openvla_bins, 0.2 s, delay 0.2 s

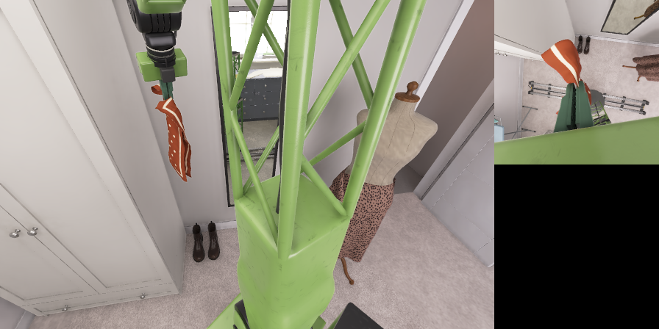R -236 -195 637, -18 54 82, 86 -32 40, 2. Base. Camera 1904, 0 -78 -63

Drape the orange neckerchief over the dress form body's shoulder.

128 128 128 128 128 128 0 117 107 101
